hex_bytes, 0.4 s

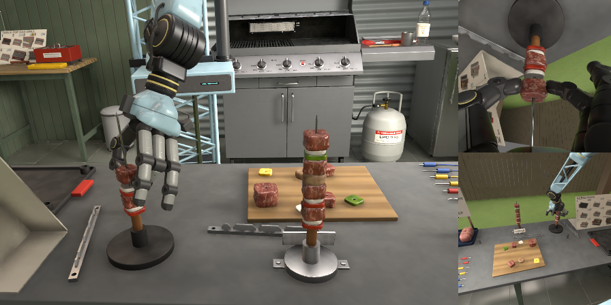R -206 319 653, -38 86 -34, 67 0 -74, 33, tips 0 -30 157, 30 94 176, 0 26 160, -30 95 176. Base. Camera 1278, -2 38 92, 100 5 0

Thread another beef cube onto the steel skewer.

800800800800800800C3E8007C880E80080080080084180E800800800800800800
